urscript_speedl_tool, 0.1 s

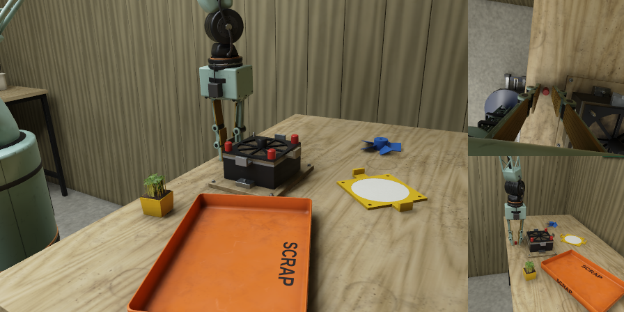R -29 384 1052, 0 100 0, 83 0 -56, 33. Base. Camera 408, -2 35 94, 100 5 0

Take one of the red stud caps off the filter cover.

speedl(in_tool([0.000, 0.000, 0.000, 0.00, 0.00, 0.00]), a=5)
rq_move(207)
set_base([0.000, 0.000, 0.00])
